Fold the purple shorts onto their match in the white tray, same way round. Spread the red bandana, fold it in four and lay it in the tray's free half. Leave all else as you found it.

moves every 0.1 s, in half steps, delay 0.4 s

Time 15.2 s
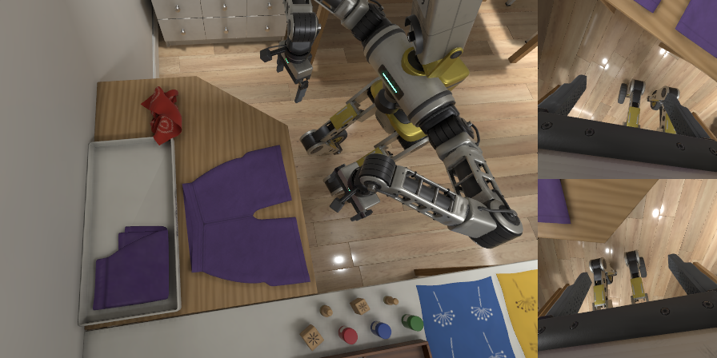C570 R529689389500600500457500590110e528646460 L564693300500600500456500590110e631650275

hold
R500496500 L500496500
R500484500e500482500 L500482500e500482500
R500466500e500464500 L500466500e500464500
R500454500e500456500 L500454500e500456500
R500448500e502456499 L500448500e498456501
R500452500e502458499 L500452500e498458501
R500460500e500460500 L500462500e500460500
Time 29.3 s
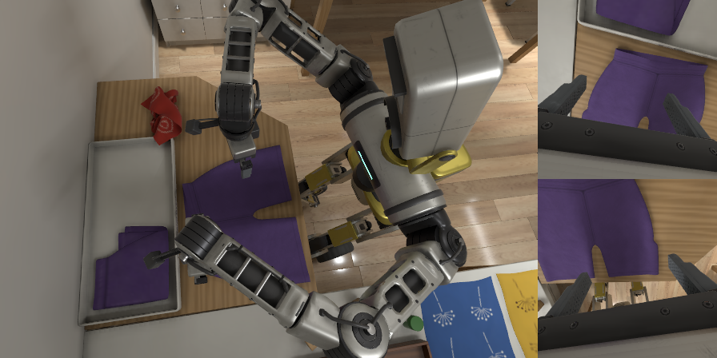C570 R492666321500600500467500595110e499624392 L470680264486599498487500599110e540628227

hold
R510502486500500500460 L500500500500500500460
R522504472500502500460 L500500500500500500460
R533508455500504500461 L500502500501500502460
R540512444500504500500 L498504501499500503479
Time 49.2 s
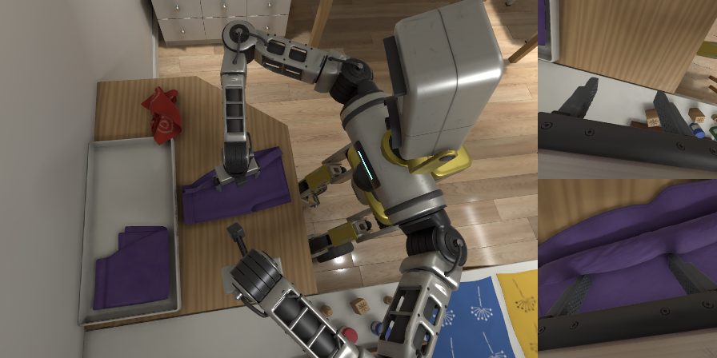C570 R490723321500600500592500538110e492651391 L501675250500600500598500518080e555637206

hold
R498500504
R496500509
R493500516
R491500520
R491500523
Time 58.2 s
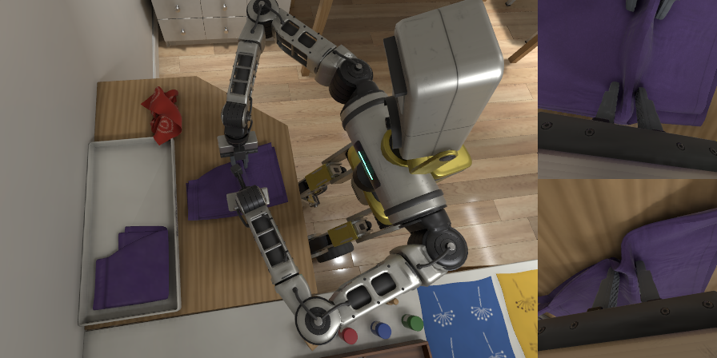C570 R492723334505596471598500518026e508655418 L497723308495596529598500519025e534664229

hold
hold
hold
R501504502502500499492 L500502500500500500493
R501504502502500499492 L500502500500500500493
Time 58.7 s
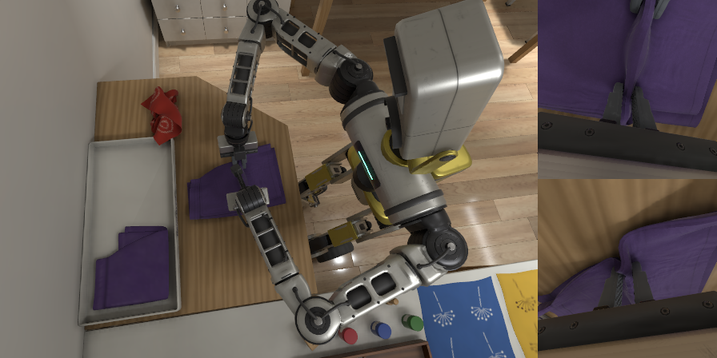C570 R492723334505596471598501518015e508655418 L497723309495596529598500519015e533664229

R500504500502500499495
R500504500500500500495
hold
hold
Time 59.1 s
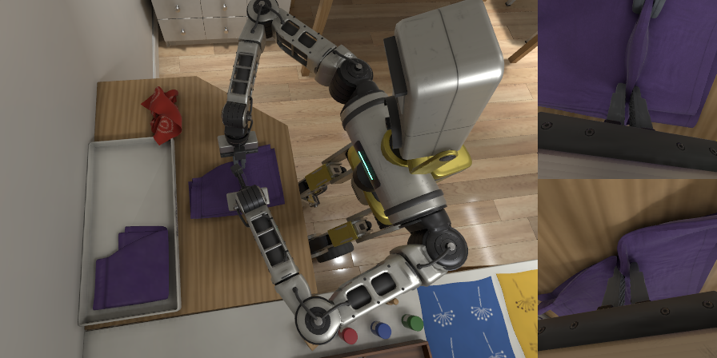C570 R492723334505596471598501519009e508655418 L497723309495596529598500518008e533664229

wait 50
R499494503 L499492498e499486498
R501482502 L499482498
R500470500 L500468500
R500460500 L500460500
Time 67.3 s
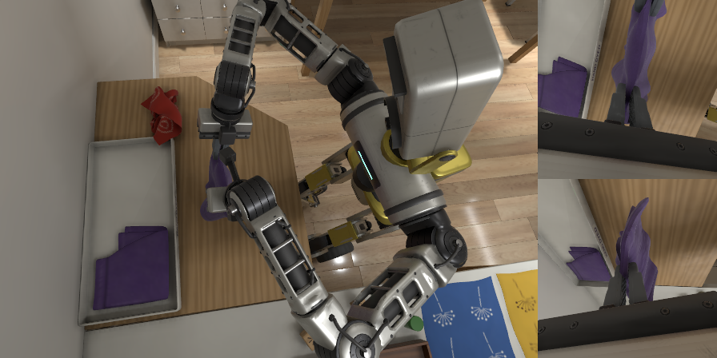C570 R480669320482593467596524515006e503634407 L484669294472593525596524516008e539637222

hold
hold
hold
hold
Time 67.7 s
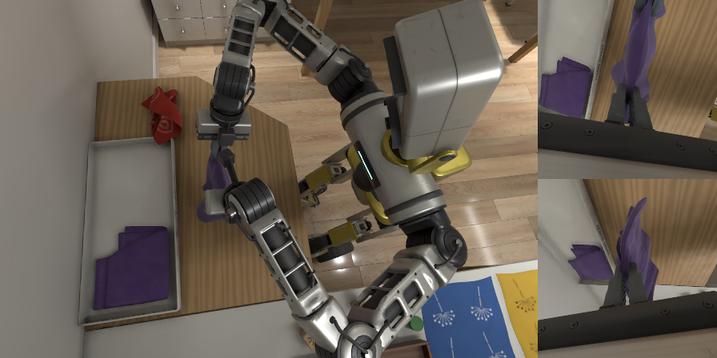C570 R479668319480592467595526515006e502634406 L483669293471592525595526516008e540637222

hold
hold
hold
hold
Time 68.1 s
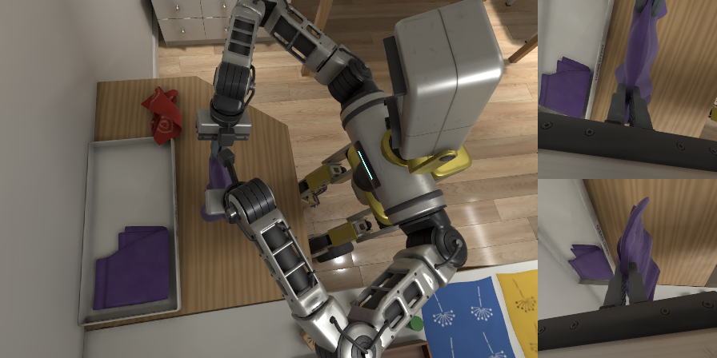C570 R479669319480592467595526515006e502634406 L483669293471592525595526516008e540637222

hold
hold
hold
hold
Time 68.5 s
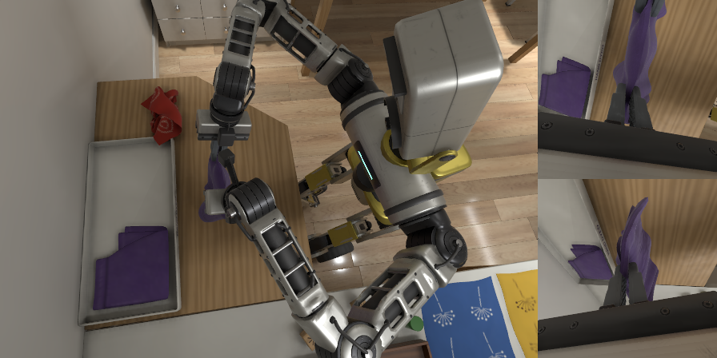C570 R479669319480592467595526515006e502634406 L483669293471592525595526516008e540637222

hold
hold
hold
hold
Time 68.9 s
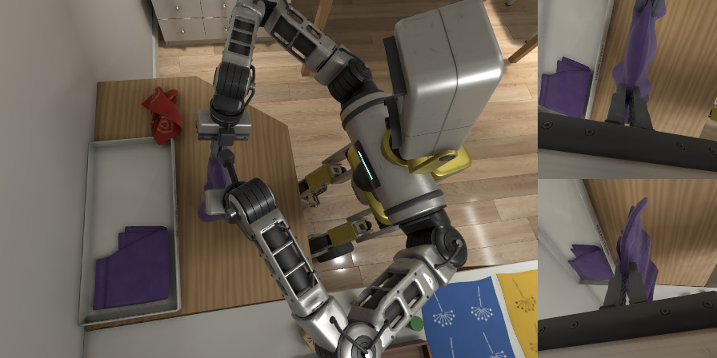C570 R479669319480592467595526515006e502634406 L483669293471592525595526516008e540637222

hold
hold
hold
hold
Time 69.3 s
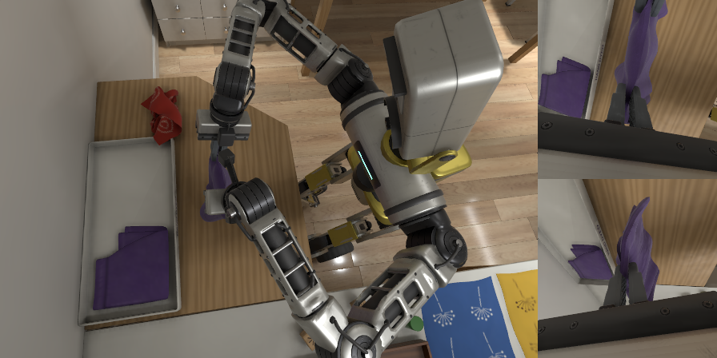C570 R479669319480592467595526515006e502634406 L483669293471592525595526516008e540637222

hold
hold
hold
B502500500
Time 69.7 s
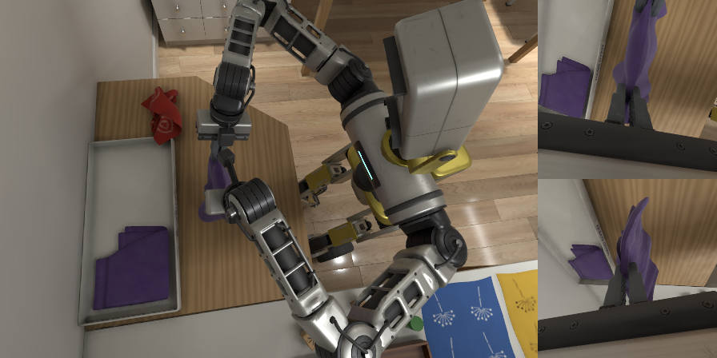C570 R479669319480592467595526515006e502634406 L483669293471592525595526516008e540637222

B505500500
B506500500
B505500500
hold
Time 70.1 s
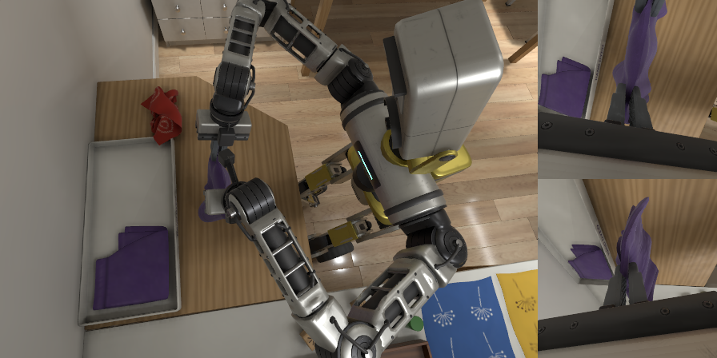C570 R479669319480592467595526515006e502634406 L483669293471592525595526516008e540637222

hold
hold
hold
hold
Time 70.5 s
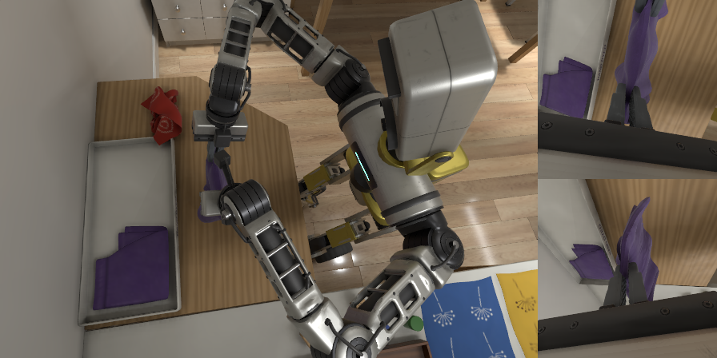C570 R477669318480592467595526515006e500634405 L481669292471592525595526516008e538637221

hold
hold
hold
hold
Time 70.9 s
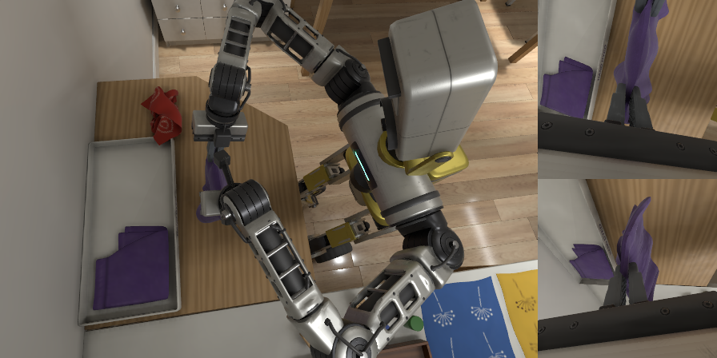C570 R477669318480592467595526515006e500634405 L481669292471592525595526516008e538637221

hold
hold
hold
hold
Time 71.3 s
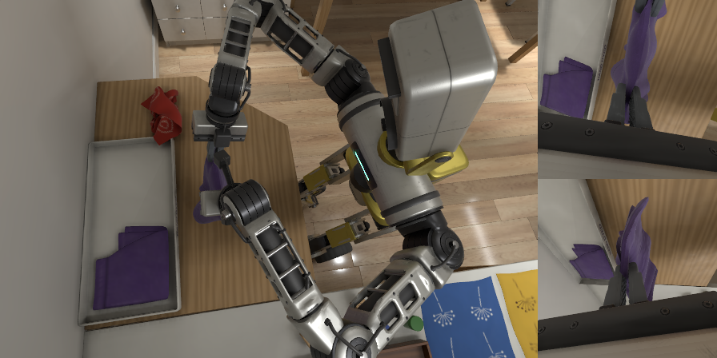C570 R477669318480592467595526515006e500634405 L481669292471592525595526516008e538637221

hold
hold
hold
hold
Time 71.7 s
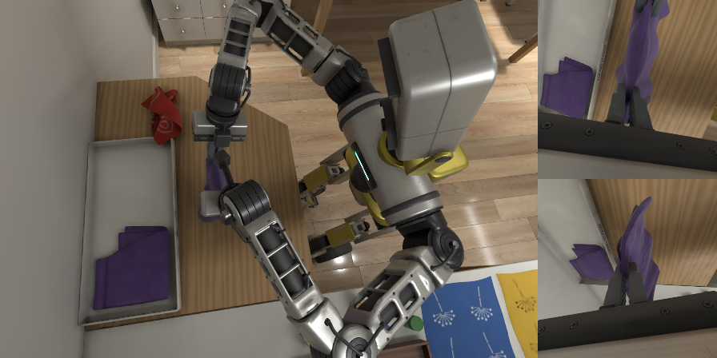C570 R477669318480592467595526515006e500634405 L481669292471592525595526516008e538637221

hold
hold
R492500491500500504500 L491500489499500503500
R480500480498500508500 L480500480498500508500
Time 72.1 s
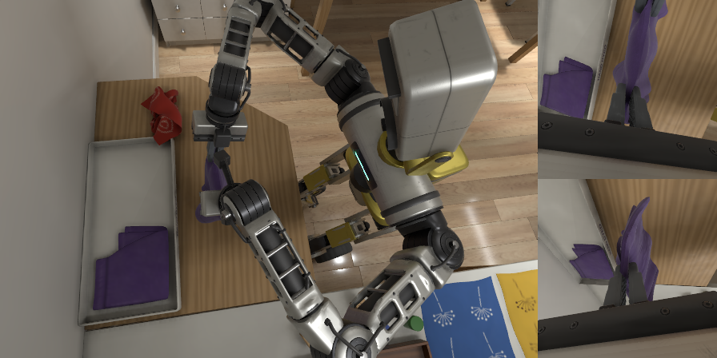C570 R477669318480592467595526515006e500634405 L481669292471592525595526516008e538637221

R470500467499500513500 L469500465499500513500
R463498460497500518500 L460498459497502518500
R458498456497502518500 L456498457497502518500
R456498457497502518500 L456498457497500518500
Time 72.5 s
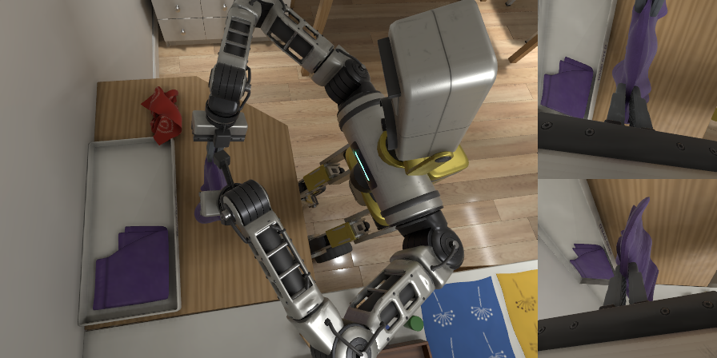C570 R476668317479592467595527515006e500633405 L480669291470592525595527516008e538637221

R456498459497500518500 L456498457497500518500
R456498459496500519500 L457498458497500518500
R457498461496502519500 L456498459497500518500
R458498463498502520500e491492468 L454498461497500518500e509506487
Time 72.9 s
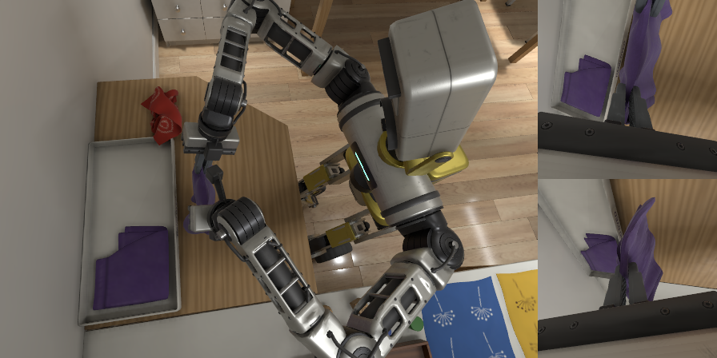C570 R468668309469589466592538514006e496632398 L472668283460588524591538514008e540639217

R456498464498500520500e492494469 L455498462497502518500e508504490
R454496465496500519500e492500469 L456496464496502519500
R455498467497500518500 L456498464496500519500
R455498467497502518500 L455498467497500518500
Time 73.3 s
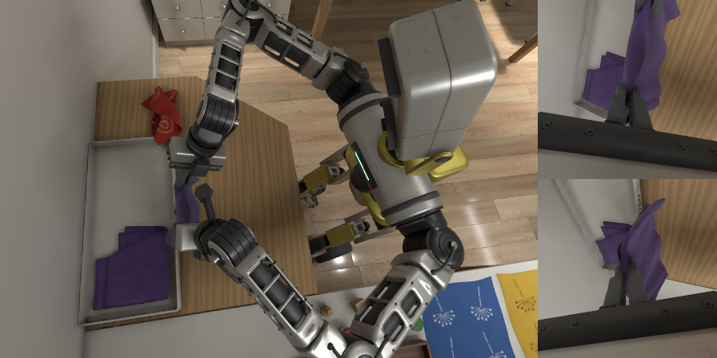C570 R459668300457583464586550513006e493632391 L463668274448583522586550513007e542642214

R455498467496502519500 L455498467497500518500
R455498469496500519500 L454498468497500518500
R455498469498500520500 L455498469498500520500
R455498469498500520500 L455498469497500521500
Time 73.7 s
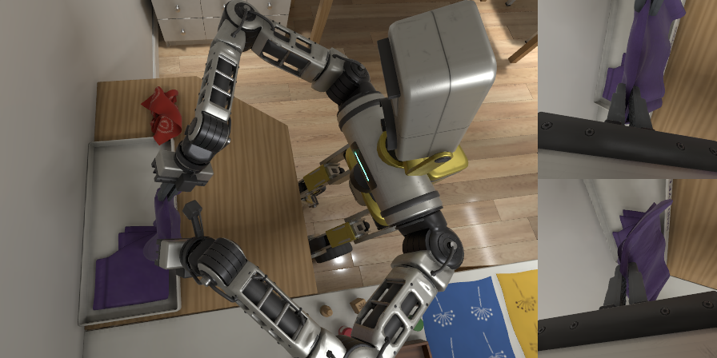C570 R449668292446575463578562512006e492632383 L453668266437575521578562511007e543643212

R455498469497500521500 L454500468497500521500
R455502469497500521500 L455500469497500521500
R455504469497502521500 L455502469498500520500
R454504472497502521500 L453504471498500520500
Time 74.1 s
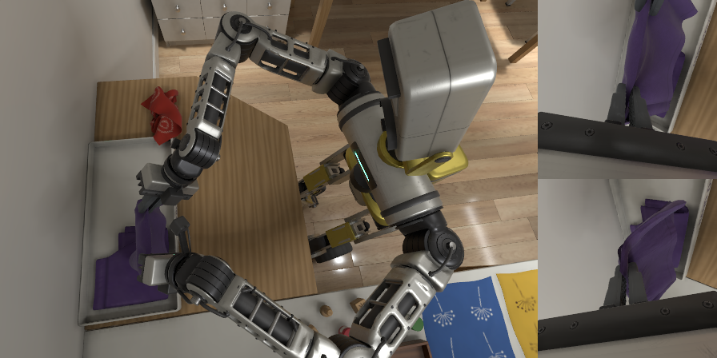C570 R439668285436566462569572510006e490634377 L443668259428566520569572509007e543647212

R453504475497500521500 L452504473497500521500e489516509
R453504478497500521500 L453504475497500521500e490514511
R454506479497500521500 L454506479497500521500e485516514
R453510485498500520500e498522471 L452510483498500520500
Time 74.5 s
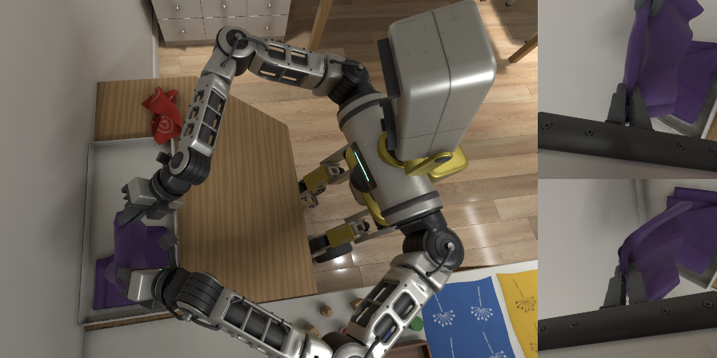C570 R429668278426555461557582508006e489637369 L432668252419555519557582508007e542651213

R450508489497500518500 L449508487497500518500
R451512493498500515500 L450512492498500515500
R455518496498500511500 L454516494499500510500
R462516496498500508500 L461516494500500507500
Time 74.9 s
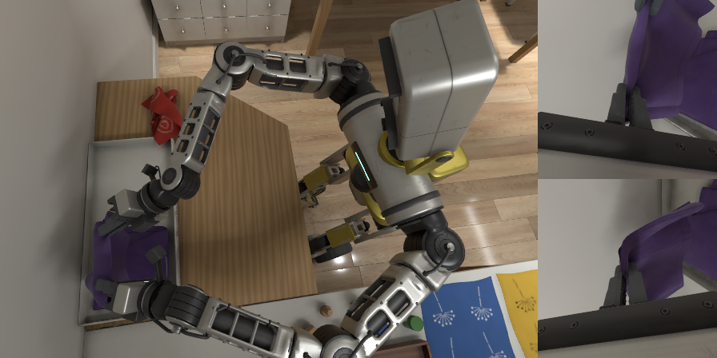C570 R419669273419542460544590506006e488641363 L422669247411543518544590506007e539655216

R470512498500500507500 L471512495500500507500
R480508498 L479510497499500506500
R490504499
L497500499
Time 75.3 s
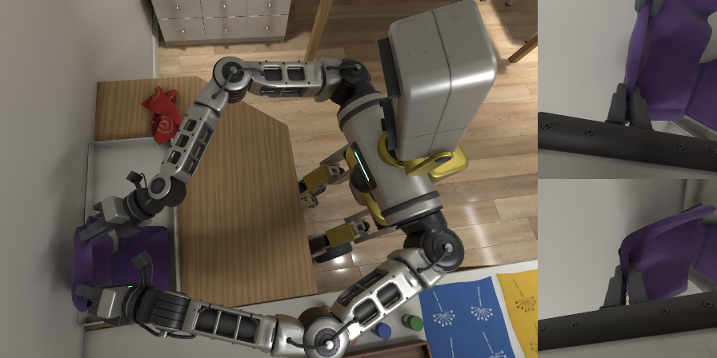C570 R408672271415533459534594504006e487646357 L411672245407533518534594504007e533659224

hold
hold
L500498500
hold
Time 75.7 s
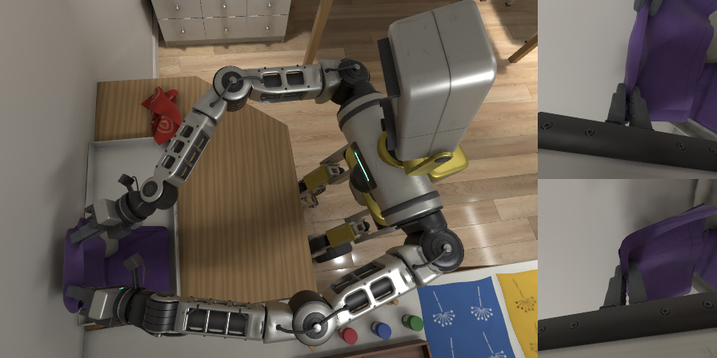C570 R403674271414530459531595504006e488649354 L407674244406530518531595504007e530661230

hold
hold
hold
hold
R496504500499502503500 L496504500499498503500
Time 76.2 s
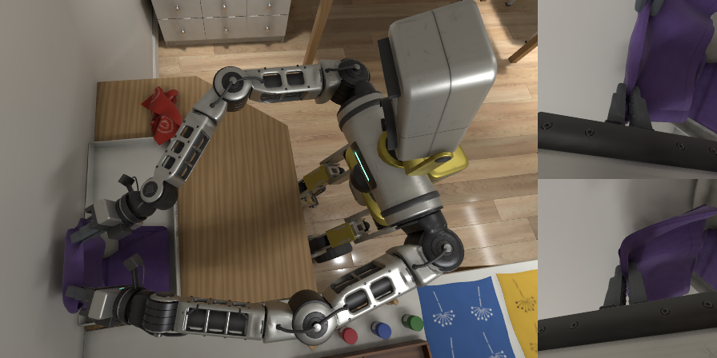C570 R403674270414530459531595504006e488649354 L406674244406530518531595504007e530661231

R490510499499500506500 L492512498498496504500
R487518499499500506500 L489520498499494506500
R487522499500500507500 L487524499497494507500
R493528500 L492528498498494504500
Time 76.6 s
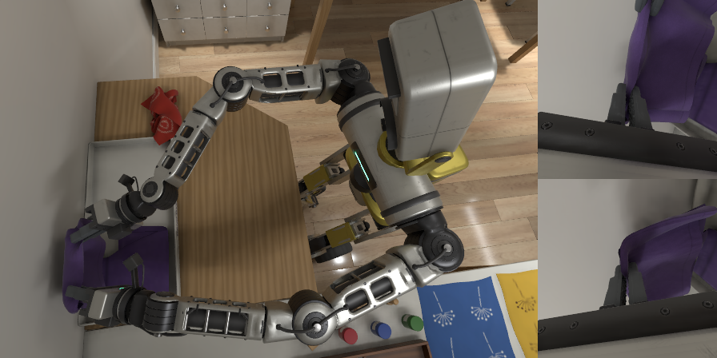C570 R403674270414530459531595504006e488649354 L406674244406530518531595504007e530661231

R498530501 L497528499
R503530501499500498500 L503530501501498497500
R504530500500500496500 L504532500
R506530501501500494500 L504532500500500496500
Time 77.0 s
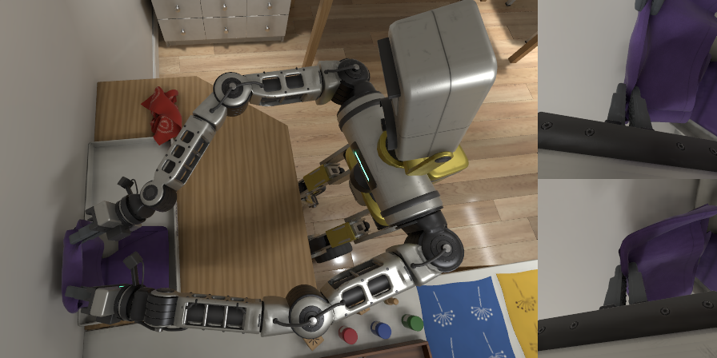C570 R401677270413527459528596504006e488653352 L405677244405527514528596504007e529663234

R506530501501500494500 L507530500500500493500
R508528502500500493500 L510528501502500492500
R513526501501500490500 L513526501501502490500
R518526503502502489500 L518526503502502489500
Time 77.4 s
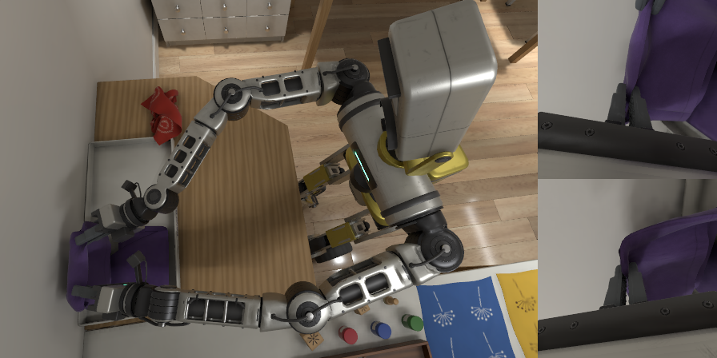C570 R401684270413527459528596503006e488656352 L404684244405527512528596504007e529666235

R522524505502500489500 L521524503502502489500
R525524503501500487500 L524524501501502487500
R527522505501500487500 L525522503501502487500
R528522503501500487500e499490510 L528522503504502488500e515494472
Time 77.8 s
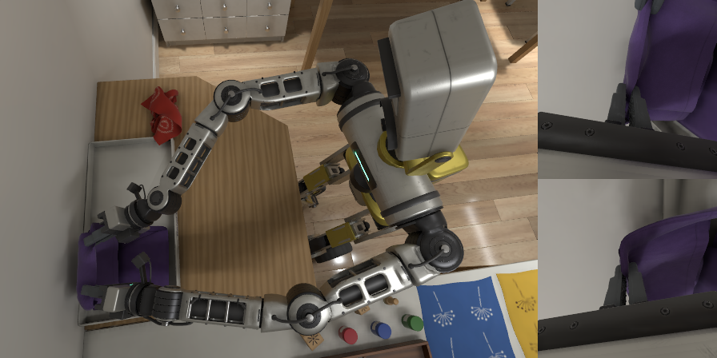C570 R402690270414531459533594504006e488658352 L406690244406532513533594505007e530668233

R527520505501500487500 L528522503504502488500e516494473
R525520506502500489500 L525518503502502489500
R524520504502500489500 L525520503501502487500
R525522503502500489500 L525522503502502489500
